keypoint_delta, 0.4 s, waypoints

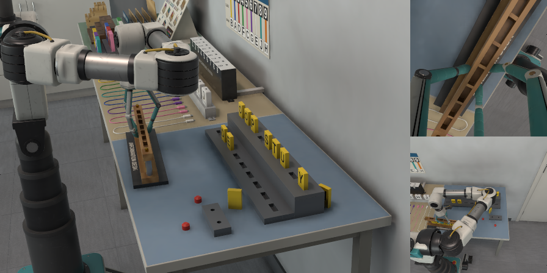R -241 716 1631, 1 100 1, -98 1 -18, 36, tips 0 -23 201, 21 13 200, -21 13 200. Base. Camera 813, -3 42 91, 100 6 0

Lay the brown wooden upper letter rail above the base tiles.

R500500500507500502493500499t500496500i503502500m497501500 B500500500
